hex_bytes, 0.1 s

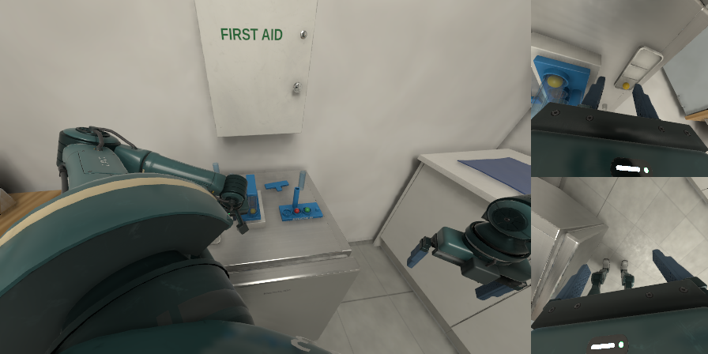R 396 405 191, 5 100 6, 84 -1 -55, 110. L -138 478 420, -28 90 32, -92 -16 -35, 50. Base. Head 51 36. Camera 1410, 0 58 81, 100 0 0

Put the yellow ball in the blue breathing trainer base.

80080080080080080000075685B89181C7BA6E68C5800800800800800
